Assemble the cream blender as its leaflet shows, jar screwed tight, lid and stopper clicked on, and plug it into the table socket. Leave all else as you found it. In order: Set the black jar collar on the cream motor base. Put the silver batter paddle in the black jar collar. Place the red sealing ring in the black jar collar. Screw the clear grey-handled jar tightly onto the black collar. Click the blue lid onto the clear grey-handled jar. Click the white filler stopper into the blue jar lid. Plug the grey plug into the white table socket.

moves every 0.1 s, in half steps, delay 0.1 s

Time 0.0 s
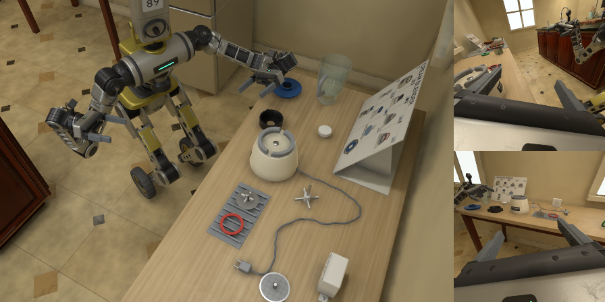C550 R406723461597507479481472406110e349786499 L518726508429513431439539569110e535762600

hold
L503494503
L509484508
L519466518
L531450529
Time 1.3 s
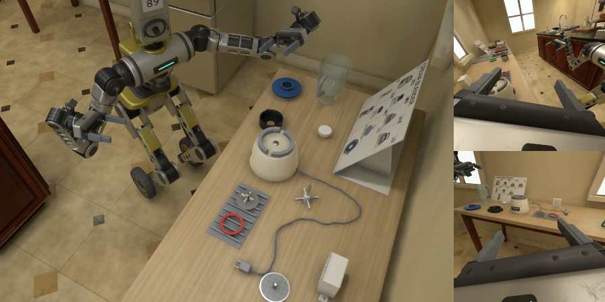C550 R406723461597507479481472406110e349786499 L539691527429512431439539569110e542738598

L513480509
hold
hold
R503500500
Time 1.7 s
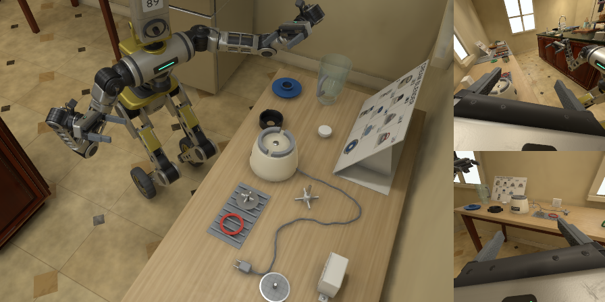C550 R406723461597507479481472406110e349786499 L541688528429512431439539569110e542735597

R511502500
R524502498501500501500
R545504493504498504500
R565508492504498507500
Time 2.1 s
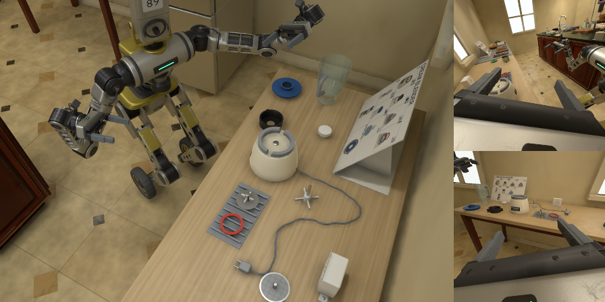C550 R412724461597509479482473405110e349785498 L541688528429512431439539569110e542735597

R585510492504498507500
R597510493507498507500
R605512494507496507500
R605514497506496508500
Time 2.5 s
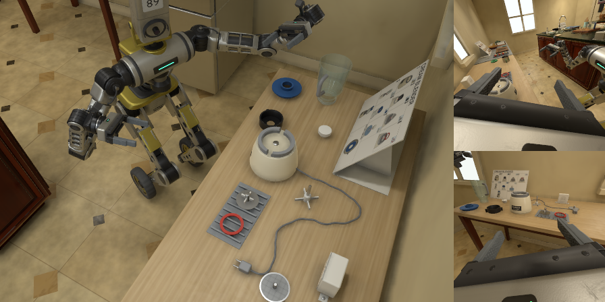C550 R432726459597515482486477404110e348780490 L541688528429512431439539569110e542735597

R603512501506498508500
R605512505509498508500e532458437
R605512511509498508500e553466437
R605512514506496508500e572474444
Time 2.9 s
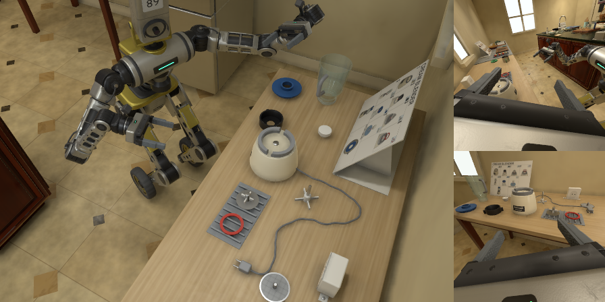C550 R454729460596522485489481402110e354771477 L541688528429512431439539569110e542735597

R604512518506496508500e588484453
R604512524506496508500e602494464
R603512528506498508500
R601512532506498508500
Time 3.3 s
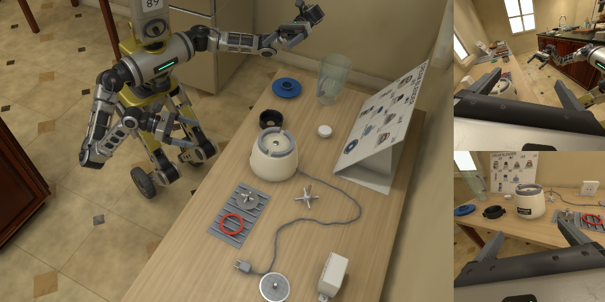C550 R476731464595529489493485401110e375768469 L541688528429512431439539569110e542735597

R599512538507496510500
R598512542507496510500
R598512545506496508500
R596512549506498508500
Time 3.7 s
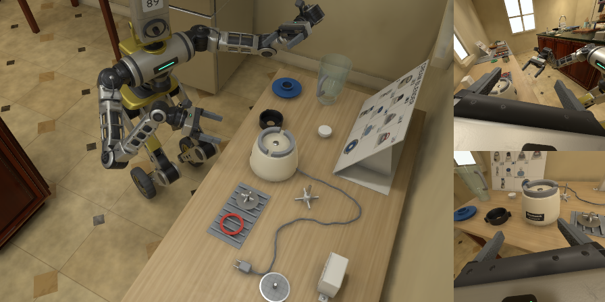C550 R497734472593535493497489401110e396766468 L541688528429512431439539569110e542735597

R592512554507498510500
R591512558507496510500
R588512561506496508500
R587510565506496508500
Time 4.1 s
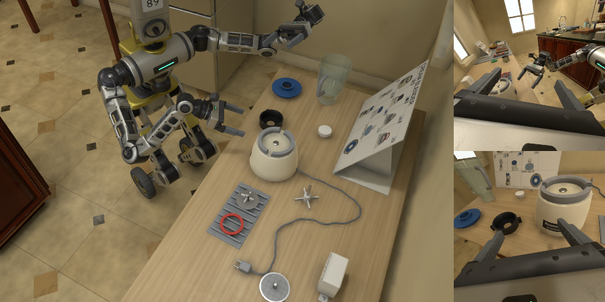C550 R517737484591542497500494400110e415763473 L541688528429512431439539569110e542735597

R583510569506496508500
R579512568506498508500
R568510561506498508500e567482546
R557506553504498507500
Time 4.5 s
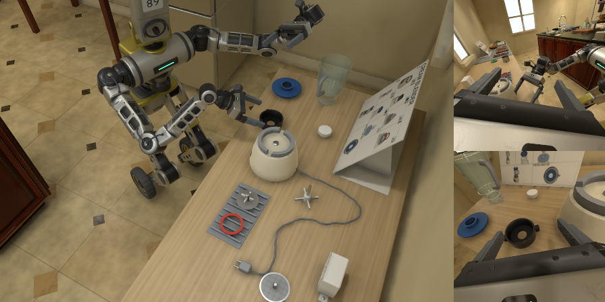C550 R533739497588548501502498400110e430758481 L541688528429512431439539569110e542735597

R541504541503498506500
R525504526
R510502512
hold
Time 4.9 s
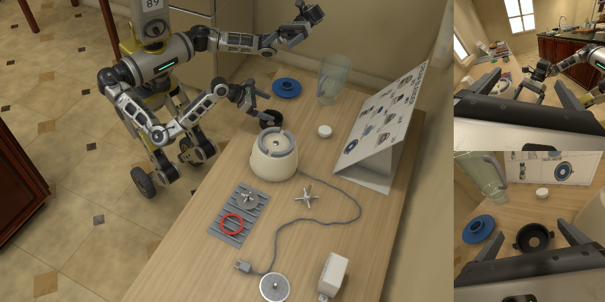C550 R539740503587550502503500400110e436756485 L541688528429512431439539569110e542735597

hold
R501500501
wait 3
R499510499
R499522499
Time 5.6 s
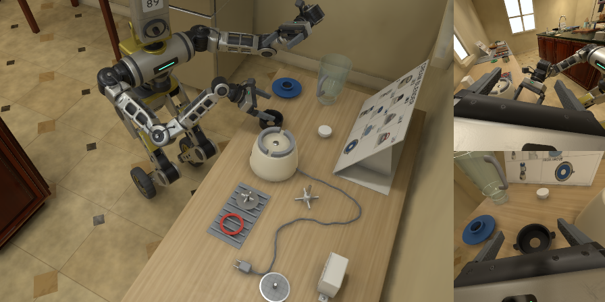C550 R539741504587550502503500400110e436756485 L541688528429512431439539569110e542735597

R500538500501498501500
R503548500
R508546500
R513538501
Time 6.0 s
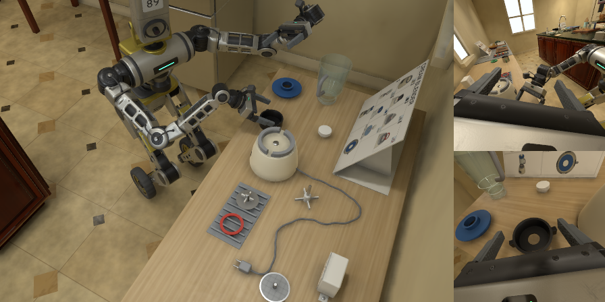C550 R540750503586550503504500400110e434761486 L541688528429512431439539569110e542735597

R513524501
R508516500
hold
R500502500
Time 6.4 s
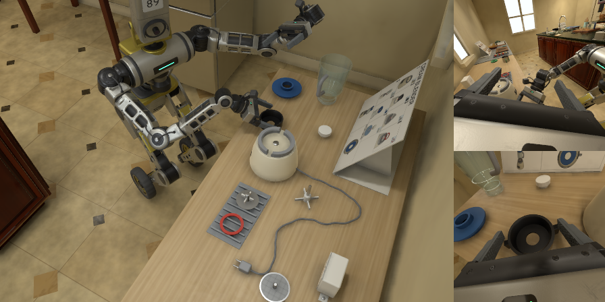C550 R542753504586550503504500400110e434762487 L541688528429512431439539569110e542735597

hold
R500500500500500500469
hold
hold
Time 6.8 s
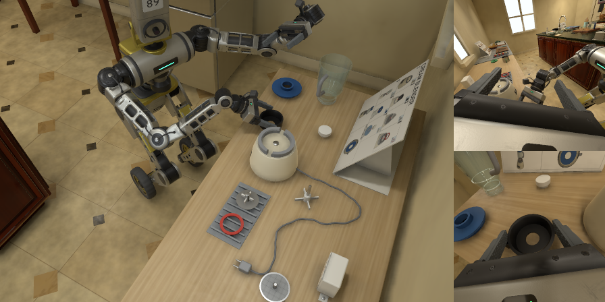C550 R542753504586550503504500400091e434762487 L541688528429512431439539569110e542735597

hold
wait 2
R500486500
R500470500
R500448500
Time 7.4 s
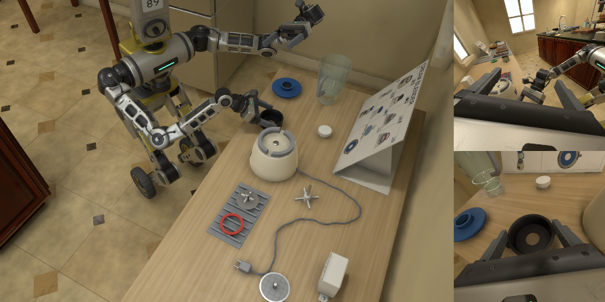C550 R542750504586550503504500400091e435760487 L541688528429512431439539569110e542735597

R500436500
R499442501
R500460500
R501480499
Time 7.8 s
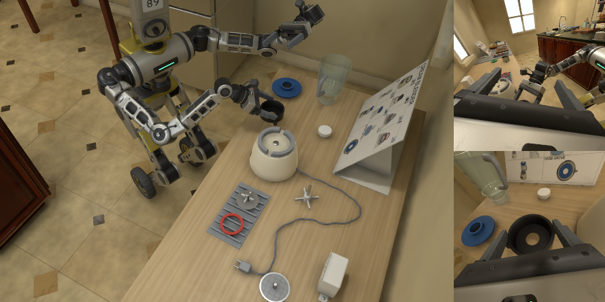C550 R542739504586550503504500400091e438753486 L541688528429512431439539569110e542735597

hold
hold
R497490497500504500500
R494476492500510500500
R491456483500516500500
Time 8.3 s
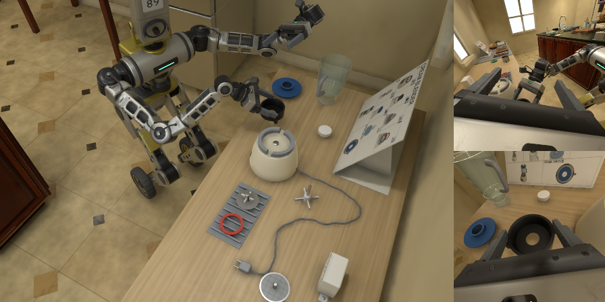C550 R542737503586550502502500400091e438751486 L541688528429512431439539569110e542735597

R488442475500522500500e505452486
R482426464500528500500e504438481
R474420451500534500500e504434484
R466424440500536500500e492430476
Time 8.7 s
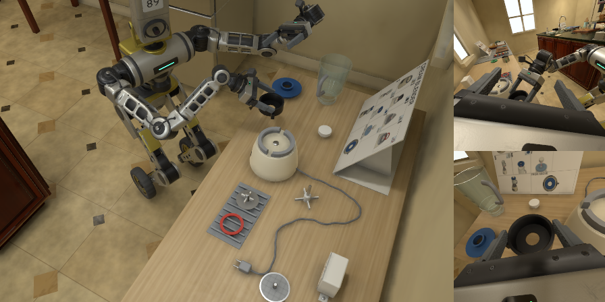C550 R538724497585550486484500401091e439740483 L541688528429512431439539569110e542735597

R458436431500536500500e482442472
R454454421500536500500
R452472419500534500500e471472470
R454488424500530500500e466474466
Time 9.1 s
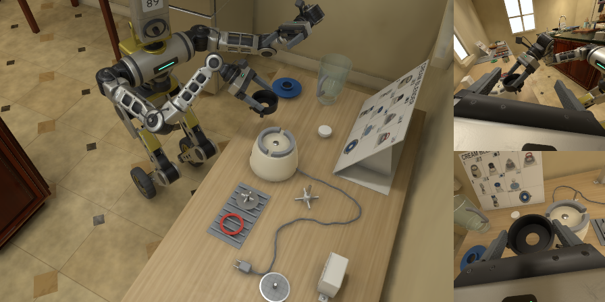C550 R529712482579550464458501409091e435730477 L541688528429512431439539569110e542735597

R460498435499526501500e471486473
R472506454499520501500e478494482
R482506472500512500500e481494485
R491504486500506500500
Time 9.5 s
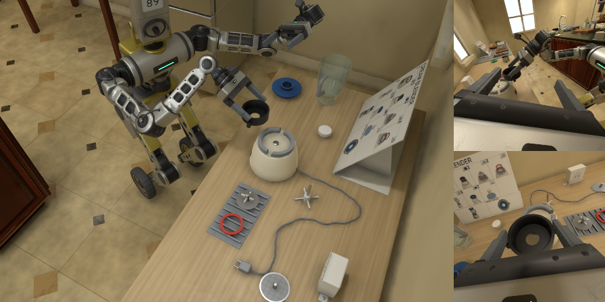C550 R522712470571550451443500418091e430727472 L541688528429512431439539569110e542735597

hold
hold
hold
hold
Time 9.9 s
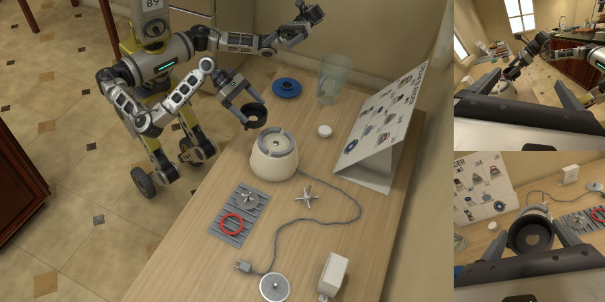C550 R521712468570550450442500418091e429727472 L541688528429512431439539569110e542735597

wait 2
R510500493
R521500484
R536502471
R550504462
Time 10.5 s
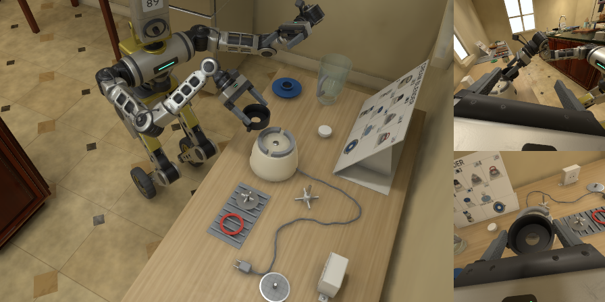C550 R525712465570551450442500418091e431726473 L541688528429512431439539569110e542735597

R555508456
R554510457
R546516463
R536522471
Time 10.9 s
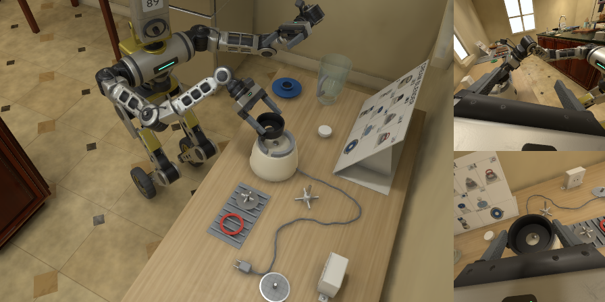C550 R536715456570551450442500418091e436724478 L541688528429512431439539569110e542735597

R525526479e504494504
R514528488e497500497
R505526494e496512496
R503530500e498516496
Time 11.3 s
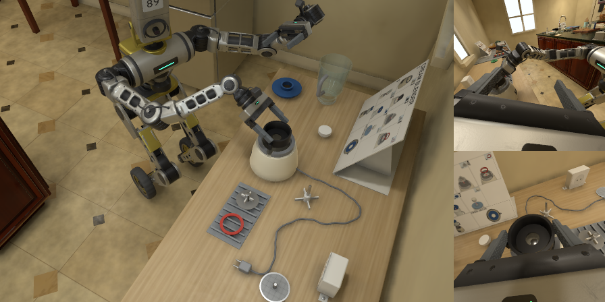C550 R540721453571550450442500418091e436725478 L541688528429512431439539569110e542735597

R500526500
R499522499
R500518500
R501512501
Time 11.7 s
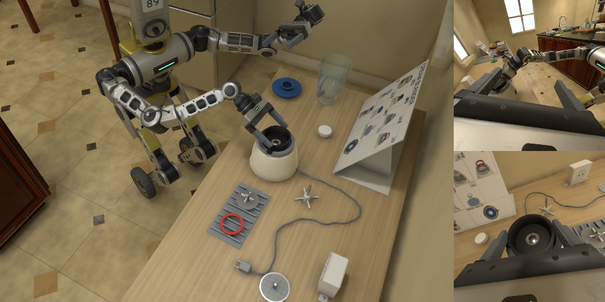C550 R540726453571550450442500418091e435727477 L541688528429512431439539569110e542735597

hold
hold
hold
R500502500500500500519
R501500501
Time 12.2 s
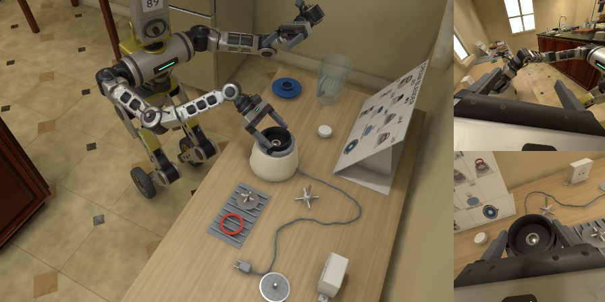C550 R540726453571550450442500418103e435728477 L541688528429512431439539569110e542735597

hold
hold
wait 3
R496492502
R492482503500498500469
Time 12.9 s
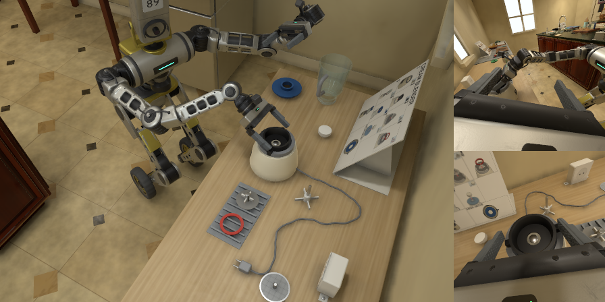C550 R540726453571550450442500418110e435727477 L541688528429512431439539569110e542735597

R483470498
R474464487500496500460
R462464464500490500490
R444480428500490503474
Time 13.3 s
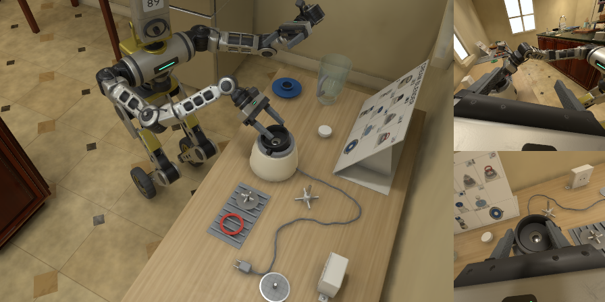C550 R537717453575549455447501415066e432725474 L541688529429512430439539569110e542735597

R433498407499488504500
R429516398499484504500 L497500497
R430542382499484507500
R437552392499482507500
